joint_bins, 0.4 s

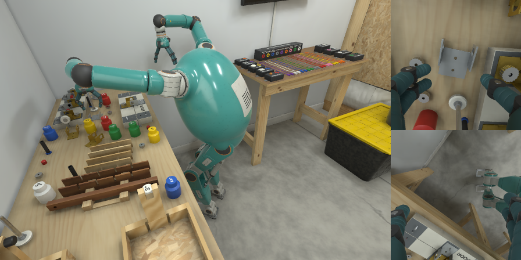R joints 133 85 -72 127 -57 98 75, 355 -201 1061, 1 0 -100, -100 1 -1, 126, tips 0 -75 146, 12 74 147, -12 74 147. L joints 122 68 -94 81 -73 84 83, 589 262 938, 1 1 -100, 70 71 1, 68, tips 0 43 145, 12 -42 147, -12 -42 147. Torso joints 400. Base. Camera -387 948 1443, 36 -73 -57, -92 -40 -7

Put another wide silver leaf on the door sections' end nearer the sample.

128 128 128 128 128 128 128 255 128 128 128 128 128 128 128 128 128 120 128 127 132 124 118 129 139 128 128 128 128 128 128 128 128 128 128 128 128 128
